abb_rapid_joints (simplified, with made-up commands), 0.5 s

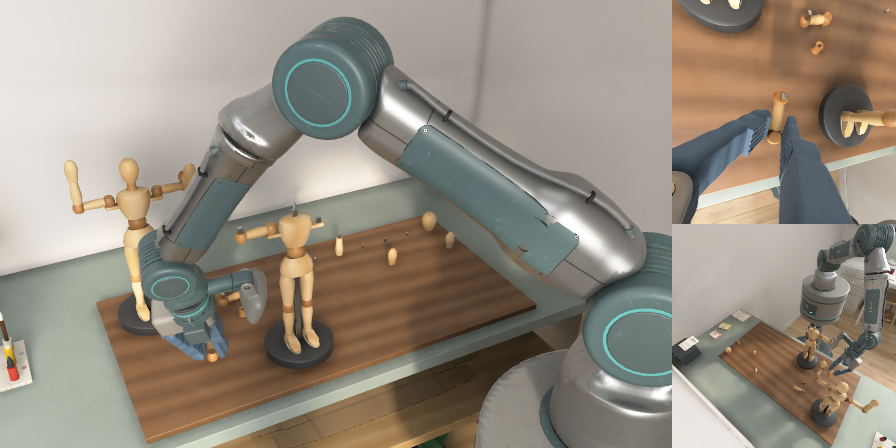R joints -57 53 93 -40 41 -85, 444 439 69, 35 -23 -91, -13 -97 19, 18. Torso joints 269. Camera -488 466 844, 83 -20 -51, -23 -97 0
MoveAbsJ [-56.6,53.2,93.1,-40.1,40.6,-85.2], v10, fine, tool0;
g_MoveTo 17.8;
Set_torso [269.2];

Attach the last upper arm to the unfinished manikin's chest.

MoveAbsJ [-57.3,47.1,96.9,-36.7,45.1,-82.0], v60, fine, tool0;
g_MoveTo 14.5;
